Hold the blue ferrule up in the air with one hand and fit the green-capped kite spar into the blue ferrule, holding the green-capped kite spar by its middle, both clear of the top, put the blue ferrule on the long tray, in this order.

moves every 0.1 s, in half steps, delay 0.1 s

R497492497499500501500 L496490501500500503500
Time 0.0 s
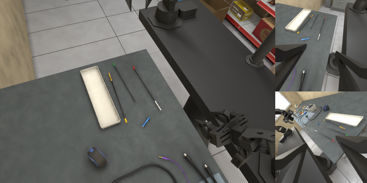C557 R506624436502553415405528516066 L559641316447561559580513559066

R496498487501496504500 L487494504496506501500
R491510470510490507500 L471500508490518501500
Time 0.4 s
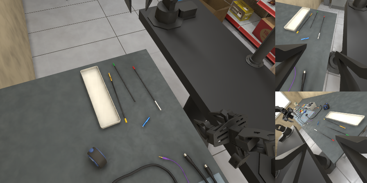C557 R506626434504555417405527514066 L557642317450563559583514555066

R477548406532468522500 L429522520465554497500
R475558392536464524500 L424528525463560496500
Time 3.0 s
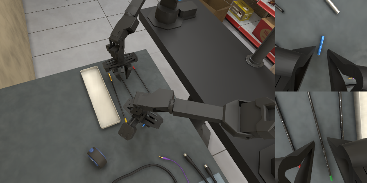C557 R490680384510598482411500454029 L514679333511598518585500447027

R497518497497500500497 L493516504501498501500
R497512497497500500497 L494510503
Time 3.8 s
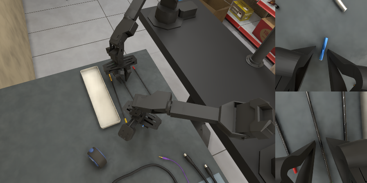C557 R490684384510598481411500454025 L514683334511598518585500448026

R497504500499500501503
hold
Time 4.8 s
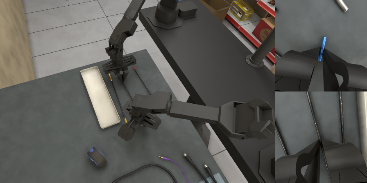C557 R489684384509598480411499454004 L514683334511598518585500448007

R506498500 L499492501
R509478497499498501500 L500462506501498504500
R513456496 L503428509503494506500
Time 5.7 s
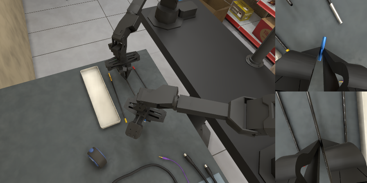C557 R493677384509598482411500455005 L516675335507598519595499468007

R528422495493508504500 L501432510504456510500
R527424497494508503500 L501432510504454510500
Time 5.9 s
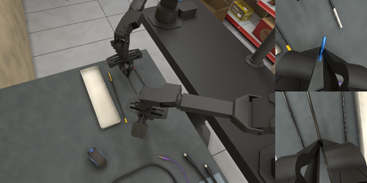C557 R496673384509598481410500457005 L516673336505598520598499481007

R526428498494506503500 L502432511504454510500
R524432497494506503500 L504432513504456510500
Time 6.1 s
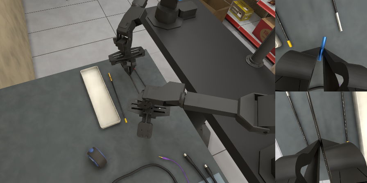C557 R498670384508598481408500460005 L517671336502598520600499494007

R519434488493504504500 L502432511504456510500
R515438478491504505500 L502432511504456510500
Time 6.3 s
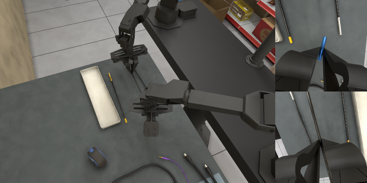C557 R500667384508598481408500462005 L518669336499598520600499508007

R512456472493502504500 L501434513504456510500
R508472468494502503500 L499438517504458510500
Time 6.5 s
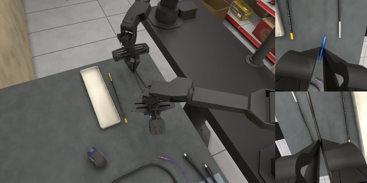C557 R501665384508598481407500463005 L518666337496598520598500521007

R505482470 L494452525504466507500
R504490472 L489468535503478506500
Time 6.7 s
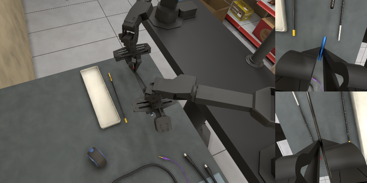C557 R502663382507598480407500463005 L519664338493598519594500534007

R505492476 L485474536
R504488477 L485480533
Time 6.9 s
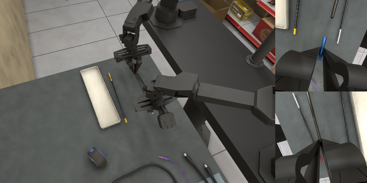C557 R503664381507598480407500464005 L519663340491598519591500541007

hold
R500486486
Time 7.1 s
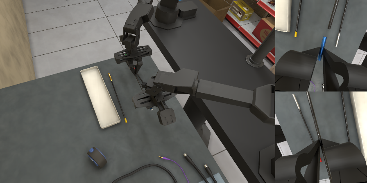C557 R503664379507598480407500464005 L518663342491598519591501542007

hold
hold
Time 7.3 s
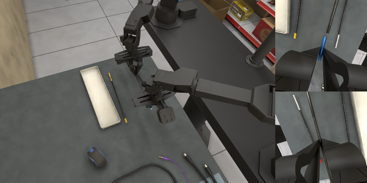C557 R504664379507598480407500464005 L518663343491598519591501542007

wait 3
R493474501 L486468505510500507500
R488464511 L480456508517502512500
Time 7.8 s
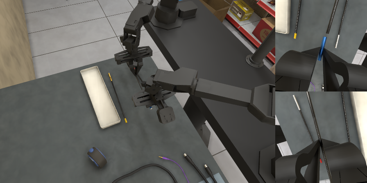C557 R504664379507598480407500464005 L518663343491598519591501542007

R483458516 L474450508521502513500
R481454515 L474450505519502515500
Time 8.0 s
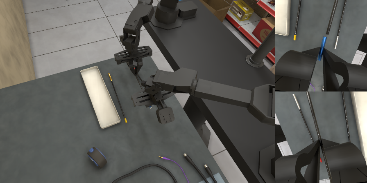C557 R503664380508598481407500463005 L517662344490597522591500541007

R484458498494500503500
R492468480 L489456502510500510500
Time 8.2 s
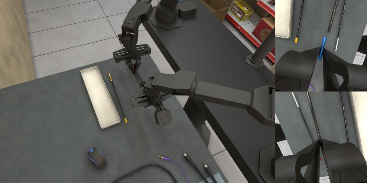C557 R502663381508598481407501464005 L515662344488596526591500541007

R497472473 L493456504
hold
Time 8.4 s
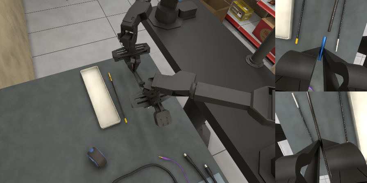C557 R501661381508598481407500464005 L515662344488595528591500541007

R501486483
hold
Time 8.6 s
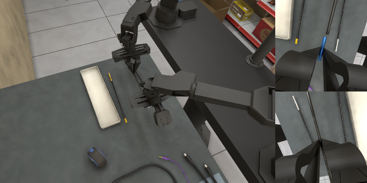C557 R501661379508598481407500463005 L515662344488595528591499541007

hold
hold
hold
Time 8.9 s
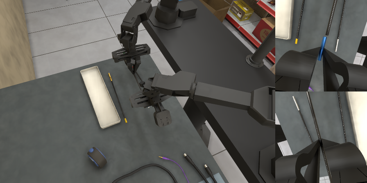C557 R501661379508598481407500463005 L515662344488595528591499541007

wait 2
R497482503
R497482511
R497482517
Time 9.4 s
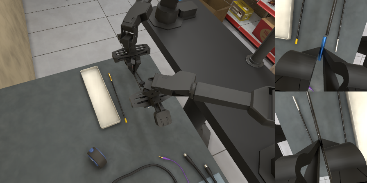C557 R502662379508598481407500463005 L515662344488595528591499541007

hold
R493470493
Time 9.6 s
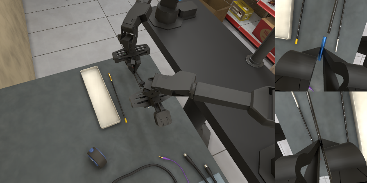C557 R502664381508598482407501463005 L515662344488595528591499541007

R495474477
R498474472
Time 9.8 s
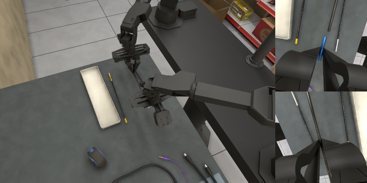C557 R501663382508598482407501463005 L515662344488595528591499541007

hold
R501484480
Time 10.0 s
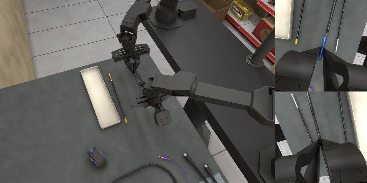C557 R501662380508598481407500463005 L515662344488595528591499541007

hold
hold
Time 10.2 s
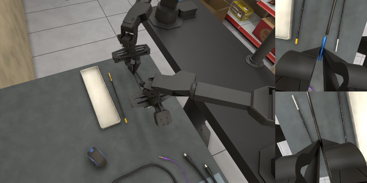C557 R501662379508598481407500463005 L515662344488595528591499541007

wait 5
R498482489
hold
R496482487
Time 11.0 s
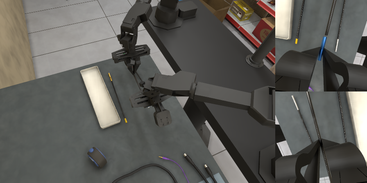C557 R501662379508598481407500463005 L515662344488595528591499541007

hold
R498484486
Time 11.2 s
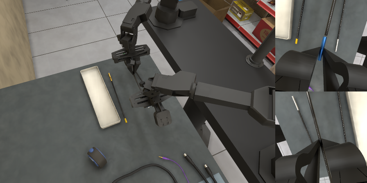C557 R501662379508598481407500463005 L515662344488595528591499541007

hold
R499484487
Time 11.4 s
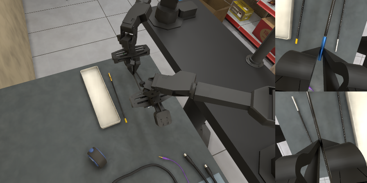C557 R501662379508598481407500463005 L515662344488595528591499541007

R500484486
R501484483
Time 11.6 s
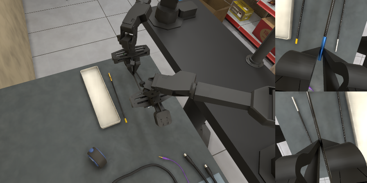C557 R501662378508598481407500463005 L515661344488595528591499541007

R501484483
R502484482
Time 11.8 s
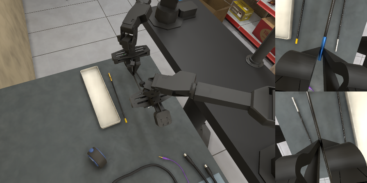C557 R501662378508598481407500463005 L515661344488595528591499541007

hold
hold
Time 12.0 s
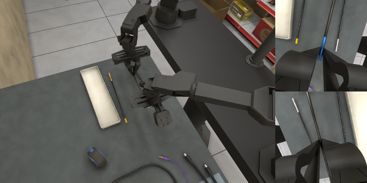C557 R501662377508598481407500463005 L515661344488595528591499541007

hold
hold
R513482476494498503500 L499454520507502510500
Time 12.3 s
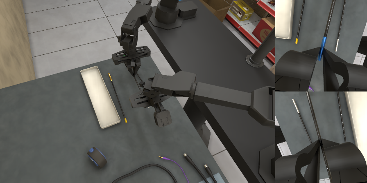C557 R502662377508598480407500463005 L515661344488595528591499541007

R529480464493496501500 L505452537507506510500
R541478453493494501500 L511450550507508513500
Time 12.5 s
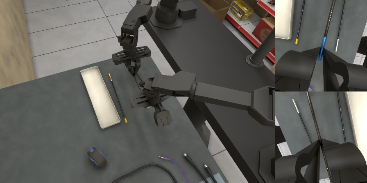C557 R502662376507598480407500463005 L515661344488595528591500541007

R550476448492492500500 L514448561505510520500
R552476451 L515448566502510531500
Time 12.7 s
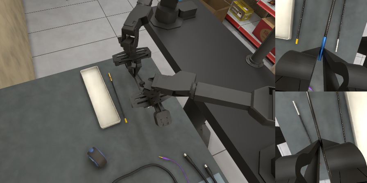C557 R502662375507598480407500464005 L515661344487595528591500541007

R551474455 L516446567499510542500
R554474455490488501500 L520446571496510551500
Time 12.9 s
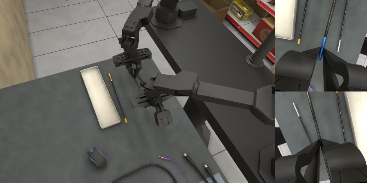C557 R502662374507598481407500464005 L514661344482595526591506541007

R557474455 L522446573494512555500
R559476455 L523446574495514556500
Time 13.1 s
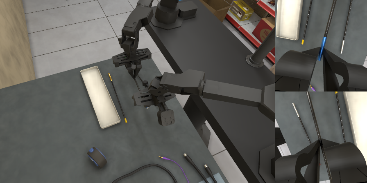C557 R502662373507598480407500464005 L514661344471593521589518542007

R562476455489486500500 L524444579495516556500
R565474452 L526444580495516556500
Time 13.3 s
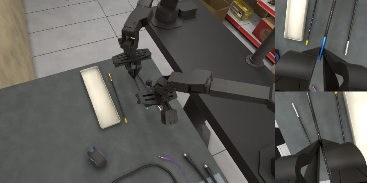C557 R502662373507598480407499464005 L513661343460590517586531541007

R568474450 L526442583494518555500
R571472447 L526442583499520542500
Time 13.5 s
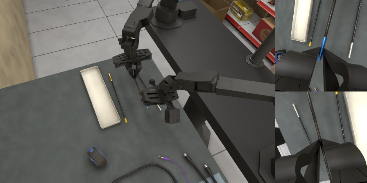C557 R502662373507598480407499464005 L514661344449585514581542540007

R572472446489486497500 L524442584503522530500
R574472447
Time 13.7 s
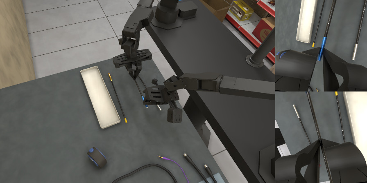C557 R502662372507598480407499464005 L514661344442581511577550539007

R572474451 L527444584
R553478466492488500500 L522450562507514513500
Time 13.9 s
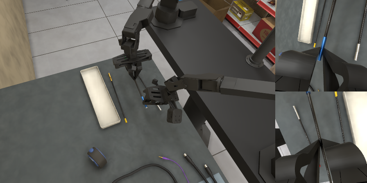C557 R503662371507598480407499464005 L513661344441580511577552537007

R530482480494494500500 L513456534505508509500
R509484492496498501500 L505462511504504507500
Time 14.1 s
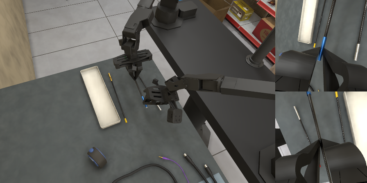C557 R503662371507598480407500464005 L514661344440579511577552537007

R491488503499500501500 L496466493503500506500
R484488507500502503500 L492466486500498506500
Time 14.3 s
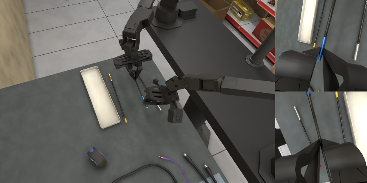C557 R503662371507598480407500464005 L514661344441580511577552538007

R481490509 L491468484
hold
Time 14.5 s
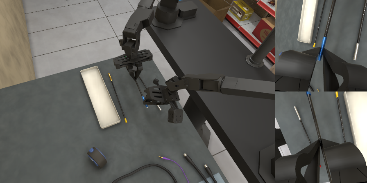C557 R503662371507598480407500464005 L514661344441580511577552537007

L489468483
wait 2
R490488504499500501500 L493464493503500506500
R497486500497498503500 L496462501503502506515
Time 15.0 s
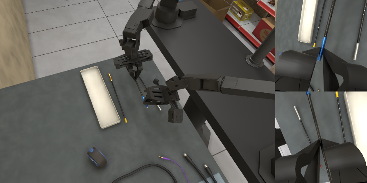C557 R503662371507598480407500464005 L514661344441580511577552537007

R499486499 L497462503
hold
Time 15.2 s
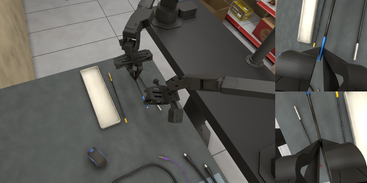C557 R503662371507598480407500464005 L514661344441580511577552537020

hold
L496458501504500507519
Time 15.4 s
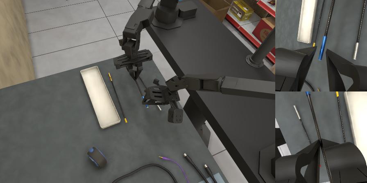C557 R503662371507598480407499463005 L514661344441580511577552536022

L500442492
R497484494 L505424479504502507511
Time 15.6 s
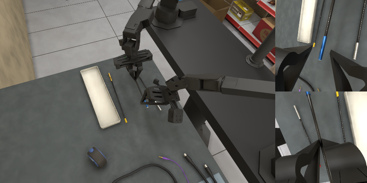C557 R503662371507598480407499463005 L514661344441580511577552536041

R482482487493498507500 L513408455
R461480479490498512500 L518402434504500507507
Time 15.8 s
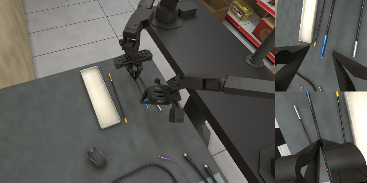C557 R503662371507598481407499463005 L515658343441580512578552535052

R436480475485496519500 L522406419
R413486475484496524500 L525414413504496507504
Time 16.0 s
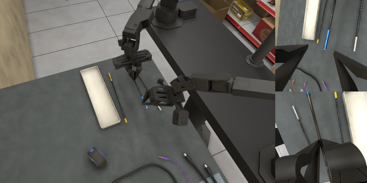C557 R501662370505598479407496462005 L517652338441580512578553535059

R392494475482496528500 L525424419
R379502474484496529500 L523434429504498507503
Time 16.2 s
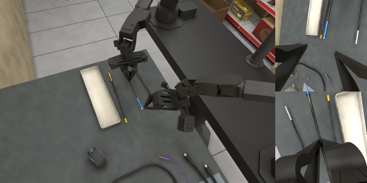C557 R495662369499597476409490461005 L519648331440579512577553536063

R376510474484496529500 L520444443
R381516475485496528500 L517452457
